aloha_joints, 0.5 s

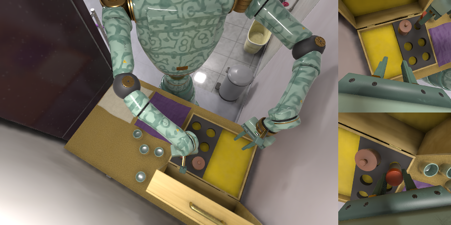R joints 82 3 -109 50 -110 77 -153, 558 -52 97, 5 0 -100, 1 -100 0, 39. L joints 76 43 -81 85 108 -75 -5, 556 192 200, 18 -36 -91, -90 -44 -1, 38. Torso joints 410. Base. Camera 656 -112 880, -38 2 -93, 12 99 -2
[1.334, 0.753, -1.417, 1.476, 1.893, -1.305, -0.090, 0.35, 1.432, 0.059, -1.907, 0.879, -1.927, 1.341, -2.666, 0.36, 0.410, 0.000, 0.000, 0.000]

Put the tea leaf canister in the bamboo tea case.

[1.334, 0.753, -1.417, 1.476, 1.893, -1.305, -0.090, 0.35, 1.404, 0.045, -1.909, 0.842, -1.927, 1.320, -2.677, 0.28, 0.410, 0.000, 0.000, 0.000]
